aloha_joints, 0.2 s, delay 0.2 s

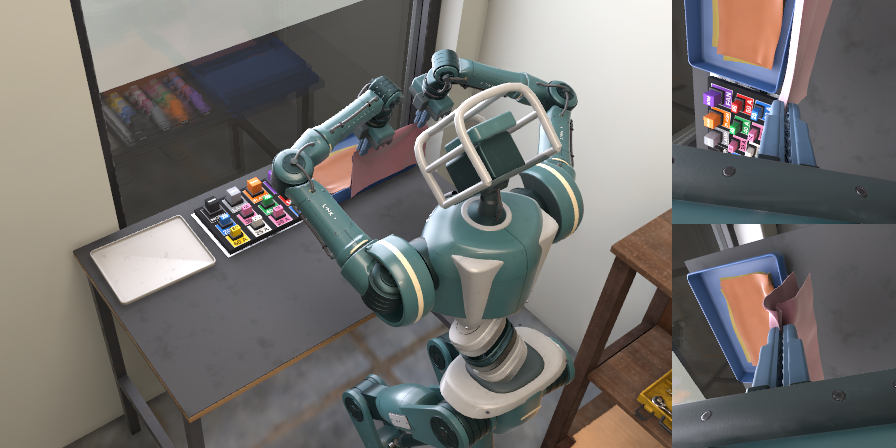R joints 102 49 -77 106 -90 100 -35, 477 -213 217, 28 1 -96, -96 -3 -28, 2. L joints 108 10 -84 89 91 -98 -10, 467 -21 217, 28 2 -96, -96 -2 -29, 2. Torso joints 250. Base. Camera -753 961 1493, 57 -43 -70, -57 -82 3
[1.883, 0.173, -1.464, 1.546, 1.587, -1.704, -0.171, 0.02, 1.781, 0.857, -1.343, 1.854, -1.568, 1.742, -0.611, 0.02, 0.250, 0.000, 0.000, 0.000]

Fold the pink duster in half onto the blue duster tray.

[1.892, 0.159, -1.516, 1.452, 1.482, -1.624, -0.258, 0.00, 1.760, 0.813, -1.356, 1.758, -1.692, 1.649, -0.670, 0.00, 0.250, 0.000, 0.000, 0.000]
